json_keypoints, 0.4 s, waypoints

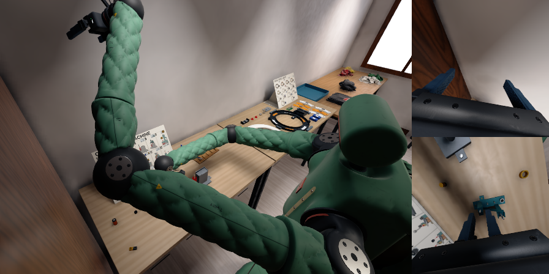R 725 69 87, 0 0 -100, -83 56 0, 24. L 1009 77 789, 87 18 -47, 7 -97 -24, 110. Base. Camera 298 570 950, 33 -73 -60, -89 -46 6
{"right": {"points": [725.2, 69.6, 206.7, 743.5, 56.8, 86.7, 707.0, 81.5, 86.6]}, "left": {"points": [904.8, 56.1, 845.1, 1013.5, 14.3, 773.9, 1004.3, 140.3, 804.5]}, "base": [0.0, 0.0, 0.000]}

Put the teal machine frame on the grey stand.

{"right": {"points": [724.6, 68.0, 162.5, 742.9, 55.2, 42.5, 706.4, 80.0, 42.5]}, "left": {"points": [904.6, 55.8, 845.2, 1013.2, 14.0, 774.0, 1004.1, 140.0, 804.7]}, "base": [0.0, 0.1, 0.000]}
